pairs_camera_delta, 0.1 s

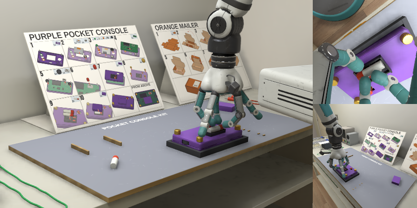R 158 54 1232, -2 97 25, -69 -19 69, 18, tips 0 -17 133, 111 -36 131, 10 14 133, -10 14 133, -111 -36 131. Base. Camera 424, 2 -97 -25

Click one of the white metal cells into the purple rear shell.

position x=+0 y=+6 z=+1 rotation rx=+0.3 ry=-0.1 rz=+0.3 grip=+1 thumb thumb_x=+0 thumb_y=+0 thumb_z=+0 index index_x=+2 index_y=-1 index_z=-2 middle middle_x=+0 middle_y=+0 middle_z=+0 ring ring_x=+0 ring_y=+0 ring_z=+0 little little_x=-2 little_y=-1 little_z=-2 | base forward=+0 left=+0 turn_left=+0.0
